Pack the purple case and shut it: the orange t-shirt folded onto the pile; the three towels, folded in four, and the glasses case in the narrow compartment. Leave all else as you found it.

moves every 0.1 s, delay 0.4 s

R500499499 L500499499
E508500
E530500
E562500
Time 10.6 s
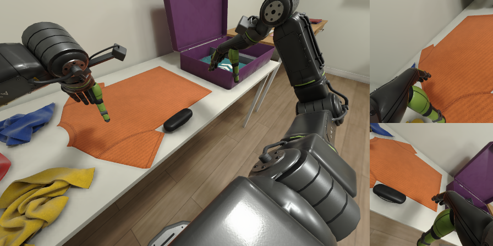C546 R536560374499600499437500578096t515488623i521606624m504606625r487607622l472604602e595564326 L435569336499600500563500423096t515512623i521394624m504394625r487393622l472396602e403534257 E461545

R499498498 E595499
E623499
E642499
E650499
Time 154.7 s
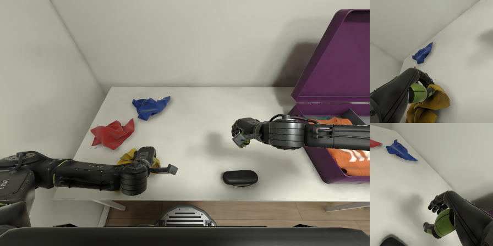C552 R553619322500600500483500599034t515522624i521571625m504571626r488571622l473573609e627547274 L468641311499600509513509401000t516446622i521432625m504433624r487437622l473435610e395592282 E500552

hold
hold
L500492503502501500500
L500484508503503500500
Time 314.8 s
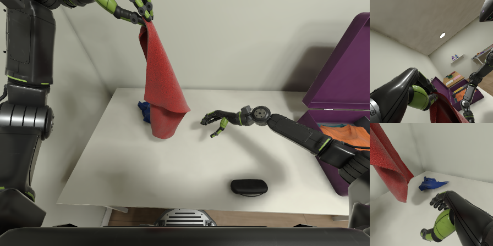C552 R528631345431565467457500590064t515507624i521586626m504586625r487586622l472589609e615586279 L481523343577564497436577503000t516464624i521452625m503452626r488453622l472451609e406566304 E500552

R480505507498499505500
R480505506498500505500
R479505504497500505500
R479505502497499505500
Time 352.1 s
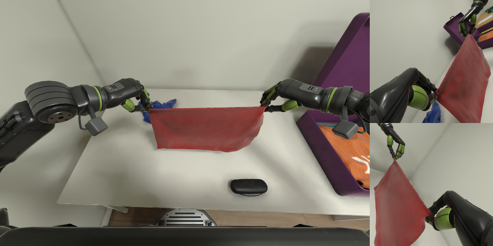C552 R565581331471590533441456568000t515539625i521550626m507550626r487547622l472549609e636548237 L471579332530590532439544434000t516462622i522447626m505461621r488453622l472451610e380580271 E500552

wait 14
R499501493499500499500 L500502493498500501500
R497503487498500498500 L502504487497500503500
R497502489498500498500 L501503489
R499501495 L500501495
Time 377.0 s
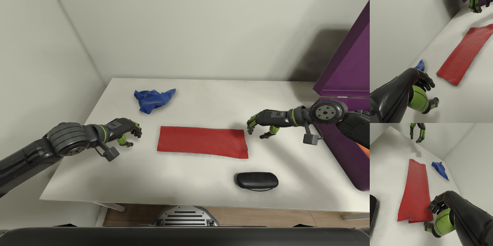C552 R573619330495600503415494553028t515525624i521568625m504568626r488568622l472570609e633565252 L452615323507599512453514413026t515474624i521433625m504433625r488432622l473430609e375583252 E500552

hold
R500499499
R500499499t500497500i500503500m500503500r500503500l500503500
R499501496500501500500
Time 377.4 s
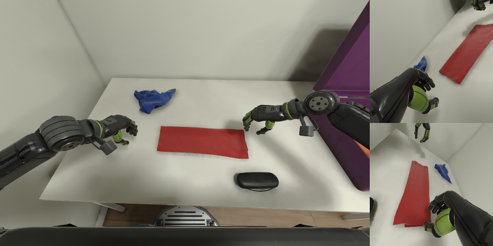C552 R570617333497600502412497548028t515525624i521568625m504568626r488568622l472570609e631569258 L450611322505599510457511410026t515474624i521433625m504433625r488432622l473430609e375582254 E500552

R498504491500502500500t500498500l500503500
R497507487501502501500r500501500
R496509484501503501500
R497511483501504501500
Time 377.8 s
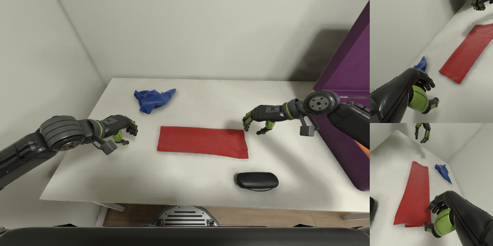C552 R570617332497600502412496547031t515523624i521570625m504570626r488570622l472572609e631569258 L450612323505599510457511410026t515474624i521433625m504433625r488432622l473430609e375582254 E500552

R497513484501504501500
R498515485501503501500
R498516486500503501500
R499516488500503501500
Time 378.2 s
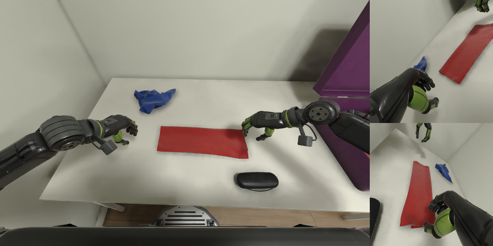C552 R569620327496600502414495551034t515522624i521571625m504571626r487572622l472574609e633567254 L450612323505599510457511410026t515474624i521433625m504433625r488432622l473430609e375582254 E500552

R500517490501503501500
R500517491501502501500
R500515493501501501500
R500512495
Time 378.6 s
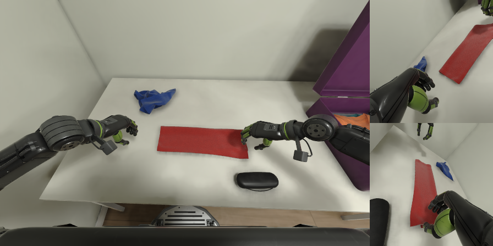C552 R568627321495600503417494555034t515522624i521571625m504571626r487572622l472574609e634563249 L450612323505599510457511410026t515474624i521433625m504433625r488432622l473430609e375582254 E500552

R500509497
R500505498500500501500
hold
hold
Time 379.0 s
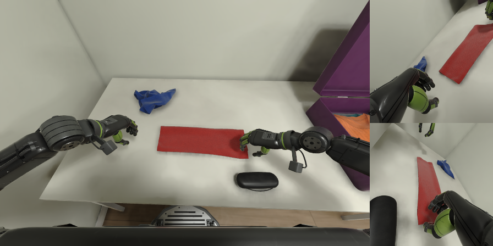C552 R568634318493600505419492557034t515522624i521571625m504571626r487572622l472574609e634563247 L450612323505599510457511410026t515474624i521433625m504433625r488432622l473430609e375582254 E500552

hold
R499501500
R499504500
R499507500
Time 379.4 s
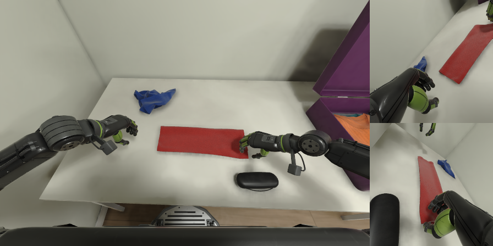C552 R568636317492600505419491557034t515522624i521571625m504571626r487572622l472574609e634563247 L450612323505599510457511410026t515474624i521433625m504433625r488432622l473430609e375582254 E500552

R500509500
R500511500
R499511499
R499511499
R500509500
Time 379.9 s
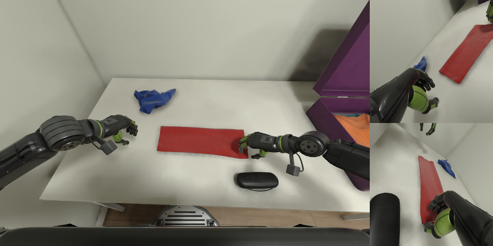C552 R568638317492600505419491557034t515522624i521571625m504571626r487572622l472574609e634564247 L450611323505599510457511410026t515474624i521433625m504433625r488432622l473430609e375582254 E500552

R500507500
R500506500
hold
hold
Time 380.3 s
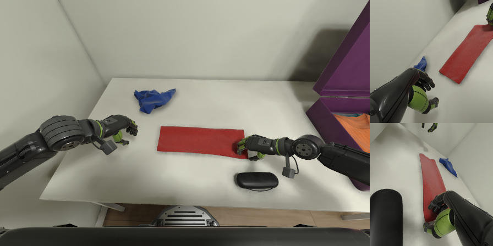C552 R568643317492600505419491557034t515522624i521571625m504571626r487572622l472574609e634567248 L450612323505599510457511410026t515474624i521433625m504433625r488432622l473430609e375582254 E500552

R500506499500500500500t499500501m501500500
hold
hold
Rt499504500i500495500m500495500r500495500l500494500
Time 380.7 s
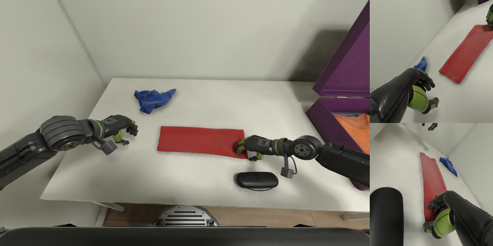C552 R568644318493600505419491558034t515522624i521571625m504571625r487572622l472574609e634568249 L450611323505599510457511410026t515474624i521433625m504433625r488432622l473430609e375582255 E500552

Rt500505500
Ri500495500m500495500r500495500l500495500
Ri500495500m500495500r500495500l500495500
Rt500505500i500495500m500495500r500495500l500495500
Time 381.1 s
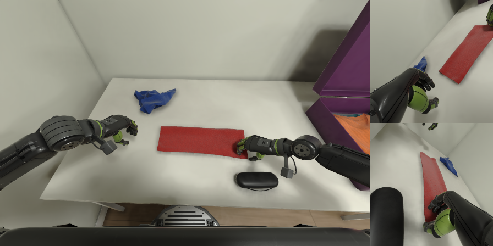C552 R568644317493600505419492558034t515522624i521571625m504571625r487572622l472574609e634568249 L450612323505599510457511410026t515474624i521433625m504433625r488432622l473430609e375582254 E500552

Rt500506500i500495500m500495500r500495500l500495500
Ri500495500m500495500r500494500l500495500
R499507500t500508500i500495500m500495500r500494500l500495500
Rt500509500i500494500m500494500r500494500l500495500
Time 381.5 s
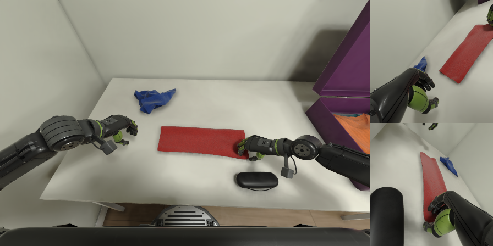C552 R568644317494600505419492558027t515523625i521566625m504566626r487566622l472567609e634568249 L450611323505599510457511410026t515474624i521433625m504433625r488432622l473430609e375582255 E500552

Rt499510499i500494500m500494500r500494500l500495500
Rt499512499i500494500m500494500r500494500l501495500
Rt499513498i500493499m500494499r500494499l501495500
Rt500512499i500493499m500494500r500494499l500495500
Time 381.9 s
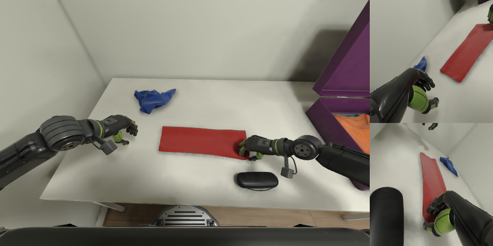C552 R568643317494600505419492558021t516524625i521560626m504560626r487559622l472560609e634568249 L450611323505599510457511410026t515474624i521433625m504433625r488432622l473430609e375582255 E500552

Rt500510499i500494499m500495500l500495500
Rt500510499m500495500r500497500
Rt500511499m500500499
Rt502523493i498491496m500494497
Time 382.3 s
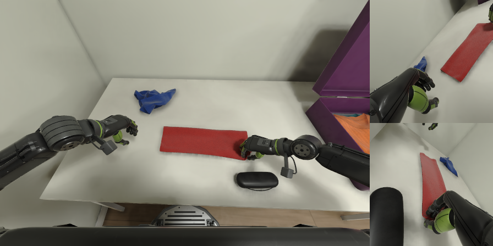C552 R568643318494600505419492558010t515528626i521554626m504554626r487553622l472555609e634568249 L450611323505599510457511410026t515474624i521433625m504433625r488432622l473430609e375582255 E500552

Rt504537484i497483492m501490495
Rt506547475i497477488m501486493
hold
hold
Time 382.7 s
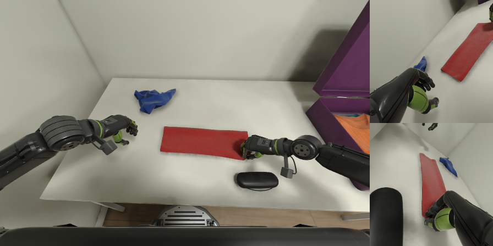C552 R568643318493600506419491558003t515532627i522549625m504550626r487548622l472549609e634568249 L450611323505599510457511410026t515474624i521433625m504433625r488432622l473430609e375582255 E500552

hold
hold
hold
hold
hold
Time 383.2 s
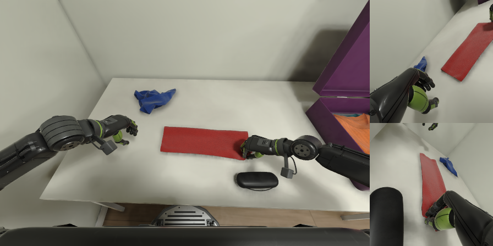C552 R568643318493600506419491558000t514534626i521549625m505550626r487547622l472549609e634568249 L450611323505599510457511410026t515474624i521433625m504433625r488432622l473430609e375582255 E500552

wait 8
R500502501500501501500
R500497504500502502500
R500489507501503503500
R499482510502503503500
R498478512503503503500
R498478514503503503500
R498480516503503503500 L500500500
R497481519502503503500
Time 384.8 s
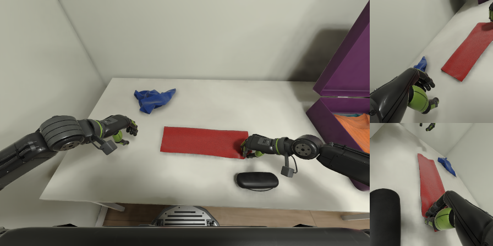C552 R568642319491599506420489559000t514534626i521549625m504550626r487547622l472549609e634567248 L450611323505599510457511410026t515474624i521433625m504433625r488432622l473430609e375582254 E500552

R496482521502503503500
R495483522502503503500
R494486522503502503500
R494487523503502503500
